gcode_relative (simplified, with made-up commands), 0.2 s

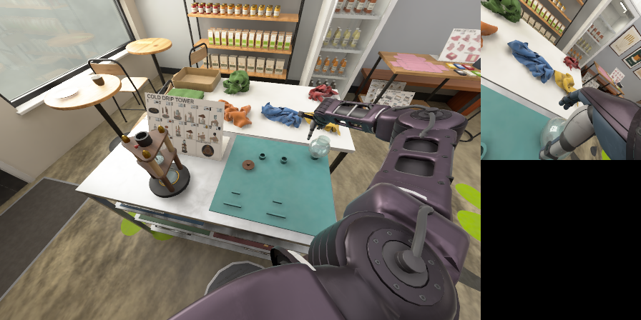R 461 -583 1010, 0 1 -100, 57 -82 0, 73, tips 13 -4 105, 20 82 106, 6 82 106, -8 34 55, -18 33 50. Base. Head -28 52. Camera 117 -39 1506, 55 -29 -78, -46 -89 0

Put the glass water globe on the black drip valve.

G91 G1 X-18.1 Y-35.1 Z-8.6 A-0.1 B0.4 C-2.4 S73.1
